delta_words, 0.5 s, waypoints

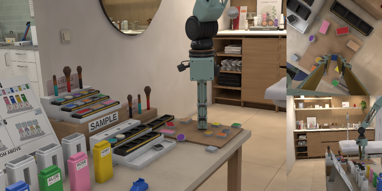R 197 416 1220, 0 100 1, 17 -1 99, 27. Camera 455, -1 25 97, 100 5 0

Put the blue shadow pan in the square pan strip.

R left 114 up 42 near 98 tipnear 1 cw 11 tipleft 3 close 11
